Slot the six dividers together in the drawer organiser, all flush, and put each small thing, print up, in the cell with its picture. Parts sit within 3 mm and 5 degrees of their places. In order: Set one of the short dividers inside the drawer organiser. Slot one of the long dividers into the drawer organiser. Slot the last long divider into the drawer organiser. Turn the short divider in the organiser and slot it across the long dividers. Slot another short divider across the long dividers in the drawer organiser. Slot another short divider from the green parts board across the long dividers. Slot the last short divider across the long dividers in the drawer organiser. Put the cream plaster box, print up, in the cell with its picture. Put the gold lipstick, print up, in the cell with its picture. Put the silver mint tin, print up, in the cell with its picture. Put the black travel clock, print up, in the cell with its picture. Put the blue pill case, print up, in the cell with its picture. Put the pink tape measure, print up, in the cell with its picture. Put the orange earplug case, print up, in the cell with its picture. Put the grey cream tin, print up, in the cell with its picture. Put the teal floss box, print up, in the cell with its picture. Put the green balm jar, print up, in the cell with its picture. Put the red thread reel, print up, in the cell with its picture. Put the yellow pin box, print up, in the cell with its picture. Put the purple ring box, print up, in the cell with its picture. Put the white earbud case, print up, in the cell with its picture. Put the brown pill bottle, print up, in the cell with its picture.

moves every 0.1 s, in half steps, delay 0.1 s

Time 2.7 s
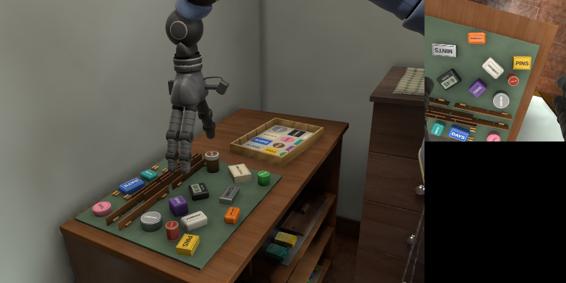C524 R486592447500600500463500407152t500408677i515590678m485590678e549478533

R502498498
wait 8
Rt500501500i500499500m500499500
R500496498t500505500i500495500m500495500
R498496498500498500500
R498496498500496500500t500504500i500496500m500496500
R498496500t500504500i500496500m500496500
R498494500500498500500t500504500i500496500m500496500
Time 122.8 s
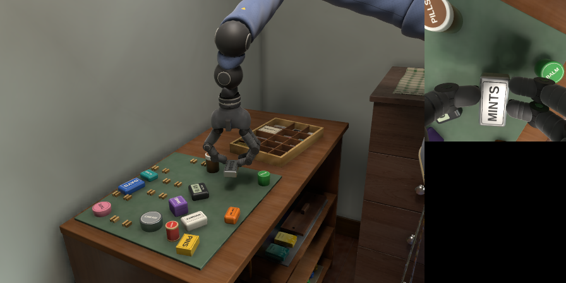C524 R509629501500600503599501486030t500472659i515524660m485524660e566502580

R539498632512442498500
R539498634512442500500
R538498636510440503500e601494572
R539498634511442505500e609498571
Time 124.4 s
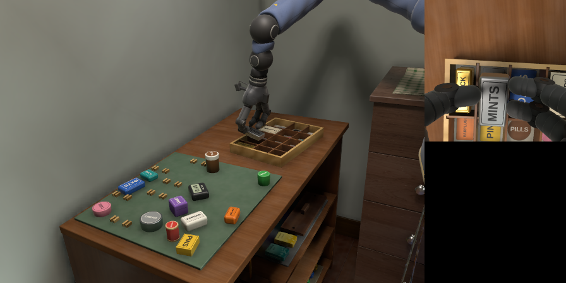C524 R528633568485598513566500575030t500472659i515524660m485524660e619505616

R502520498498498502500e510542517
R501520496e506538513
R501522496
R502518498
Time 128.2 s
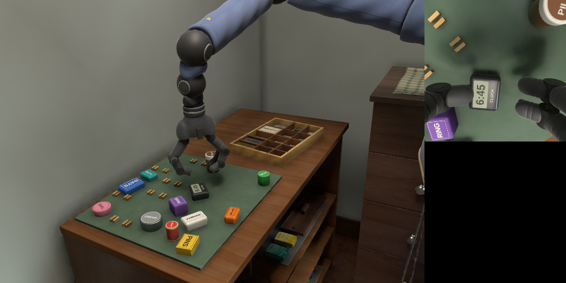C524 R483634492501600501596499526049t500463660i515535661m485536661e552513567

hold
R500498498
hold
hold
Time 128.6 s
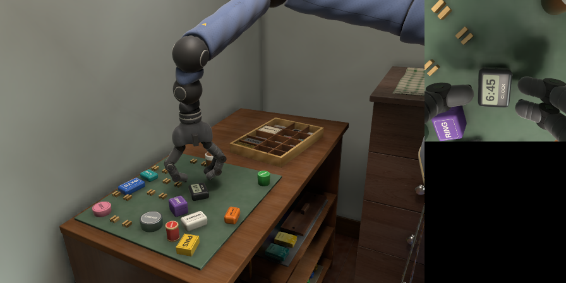C524 R481636489500600500597500525049t500463660i515535661m485536661e550514565

R502506500
R502516498
R502524498498500500500
R500524498
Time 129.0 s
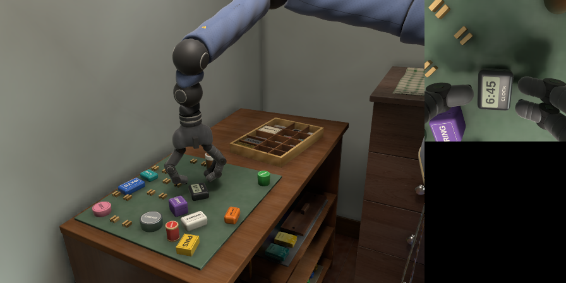C524 R481639489500600500597500525049t500463660i515535661m485536661e549516565

R500518500
R502512498
hold
R502500498
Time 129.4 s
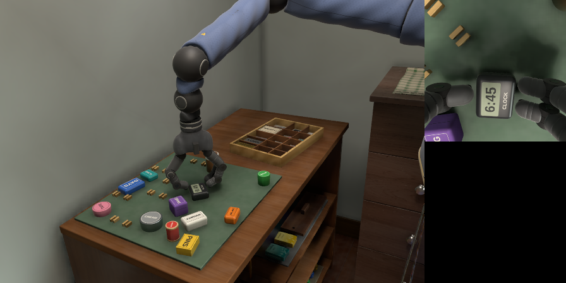C524 R481643489500600499597500525049t500463660i515535661m485536661e549519566

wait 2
Rt500504499i500496499m500496499
Rt500505499i500495499m500495499
hold
Rt500502499i500495499m500495499
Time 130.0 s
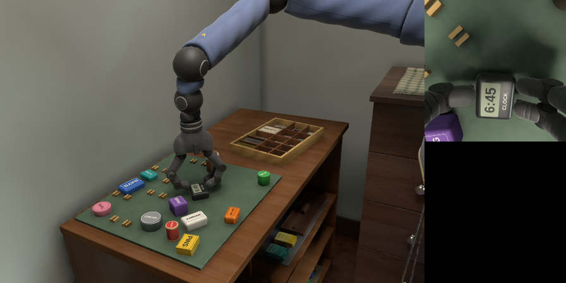C524 R481643489500600499597500525043t500467659i515532661m485532661e549519566

Rt500502499i500499499m500498499
Rt500504498i500498499
Rt500507498i500497499m500497499
Rt500508497i500495498m500496498
Rm500495498
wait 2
R502490498
R502478498
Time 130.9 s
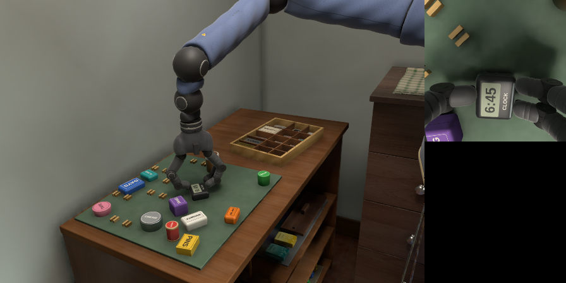C524 R481643489500600499597500525042t500467659i515532661m485532661e549519566

R504452501502502500500
R512430510502504500500e518440501
R528428526502508500500e534420513
R547442544502512500500e548440538
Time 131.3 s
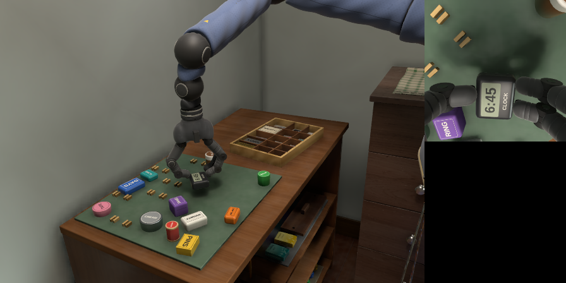C524 R483632491500600500597500523042t500467659i515532661m485532661e551512566

R564466568502518500500e560472564
R581486589504524499500
R593498600506528499500
R597498601506528499500e585502587
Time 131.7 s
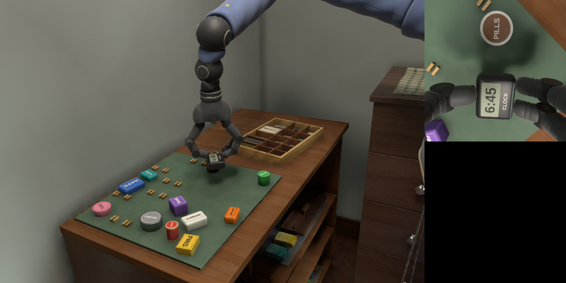C524 R498627507499600502600501508042t500467659i515532661m485532661e564503578

R600496603506530499500e593498584
R602496603506530497500
R600498605508530497500
R600498609508530497500e605510574
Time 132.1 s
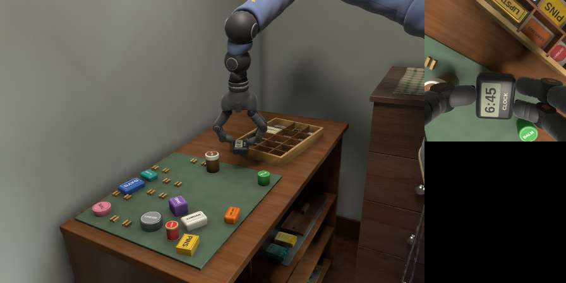C524 R519627529500600506599501486042t500467659i515532661m485532661e584503597

R600498609506530497500e611510567
R602498607506530497500e616514564
R602498607507530495500e618520560
R600498607507530495500e621522554
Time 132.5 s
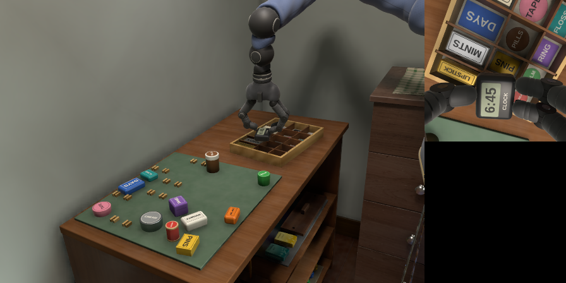C524 R541627553503600509594501465041t500468659i515532661m485530660e609505612

R598498605505530495500e624526547
R600498605505530495500e627532542
R593498598507526495500e620530535
R581500589507524495500e604520524
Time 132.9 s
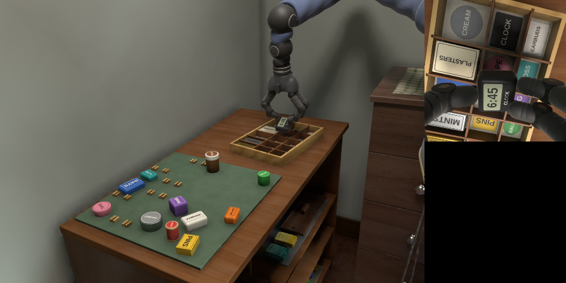C524 R562627575507599511584500446039t500469659i515534661m485527659e637510622

R564510570505520495500e579516515
R548520552504514497500e554520509
R529522530504508497500e529514506
R514518514
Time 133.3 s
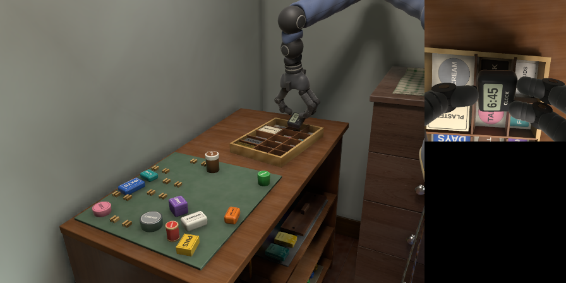C524 R574631589510599512576500435038t500469659i515534661m485527659e655515626

R504508501t500504499i500492497
hold
R502496498502500500500
hold
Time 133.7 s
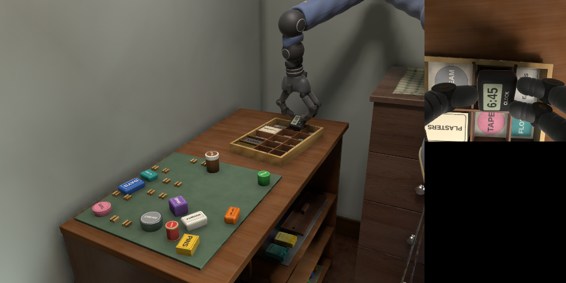C524 R575633590511599512576500435039t500469659i515533661m485527659e656515626

R500498498498500500500
R498500500491502505500
R499504504481502511500
R503510506476502516500
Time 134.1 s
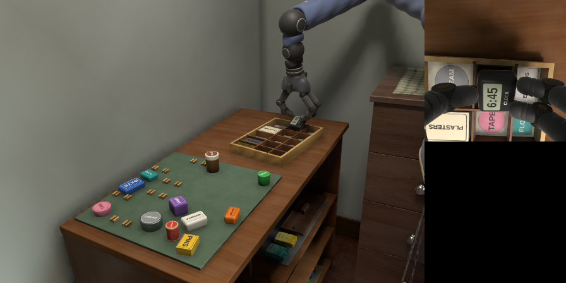C524 R575633590509599508575499434039t500469659i515533661m485527659e658517626

R503516508474504516500
R503518506474504516500
R502516502480502513500
R502512500487502508500
